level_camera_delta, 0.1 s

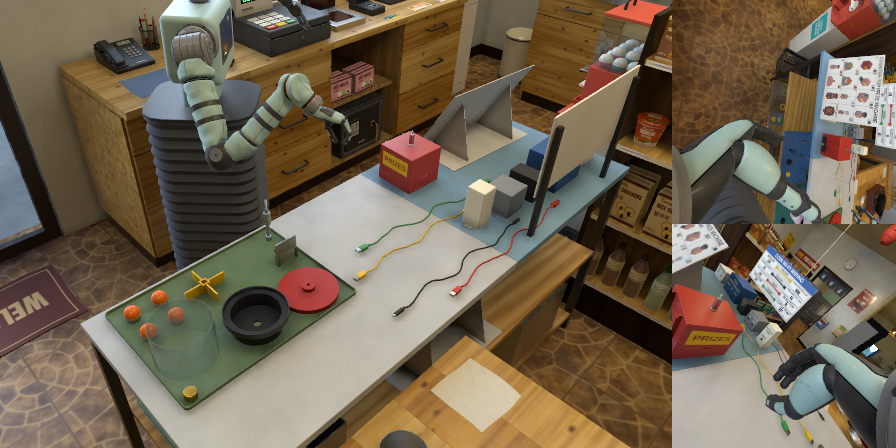R 19 832 1466, 22 97 -2, 91 -22 -36, 18, tips 13 24 104, 20 54 105, 5 54 105. L -122 689 2120, 34 8 -94, -39 -89 -22, 81, tips 13 10 103, 18 -89 104, 3 -90 105. Base. Camera 1063, 0 62 79, 100 -1 0

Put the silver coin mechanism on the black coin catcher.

R473500450512513500501t500500500 L500500500500500500500m500500500 B500500500
